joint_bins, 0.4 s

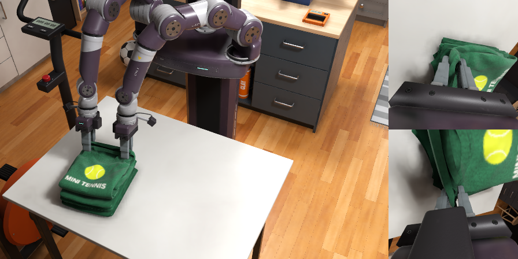R joints 9 24 65 66 42 8 -148, 502 -235 891, 33 5 -94, 93 13 34, 22. L joints -40 53 23 75 -44 21 -2, 485 -90 891, 34 5 -94, 93 13 34, 22. Torso joints 795. Base. Camera 1336 535 1984, -66 -28 -69, -38 93 -1

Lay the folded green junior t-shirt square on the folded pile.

128 123 132 132 127 126 128 60 125 125 131 131 128 128 132 59 128 128 128 128
